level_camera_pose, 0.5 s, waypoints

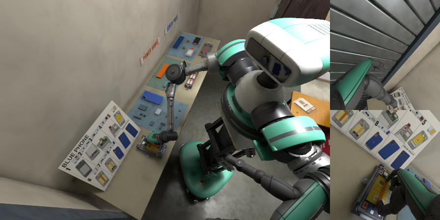R -90 964 372, -1 100 -2, -91 0 42, 41, tips 15 9 116, 14 86 117, 6 44 74, -10 40 66, -21 40 59. L 97 313 38, -82 40 42, 47 4 88, 96, tips 15 12 123, 21 -106 124, 4 -106 125, -13 -107 122, -28 -104 102. Base. Camera 1000, -2 83 55, 100 2 0
R478741343499600498409500542041t500500500i500500500m500500500r500500500l500500500 L524578259418540542547504588096t500500500i500500500m500500500r500500500l500500500 B500500500

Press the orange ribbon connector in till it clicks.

R478746344500600499409500542042t501500501i500500501r500499499 L524578259419540542547503588096
